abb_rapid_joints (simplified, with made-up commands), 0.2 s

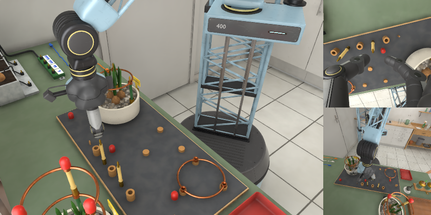R joints 4 50 -31 89 27 50 97, 728 -309 168, -5 -3 -100, -76 -64 6, 30, tips 0 -28 176, 30 124 157, 0 25 178, -30 125 157. Torso joints 563. Camera 1207 55 684, -74 -26 -62, -32 95 -1
MoveAbsJ [3.6,50.0,-30.7,89.1,26.6,50.3,97.1], v10, fine, tool0;
g_MoveTo 29.7;
Set_thumb [0.0,-27.6,176.1];
Set_index [30.3,124.2,157.3];
Set_middle [0.0,25.3,177.7];
Set_ring [-30.3,124.7,156.8];
Set_torso [562.7];

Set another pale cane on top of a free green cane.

MoveAbsJ [3.5,51.0,-29.9,89.3,27.5,48.7,97.1], v100, fine, tool0;
g_MoveTo 29.9;
Set_thumb [0.0,-27.5,176.1];
Set_index [30.3,124.2,157.7];
Set_middle [0.0,25.2,177.8];
Set_ring [-30.3,124.8,156.7];
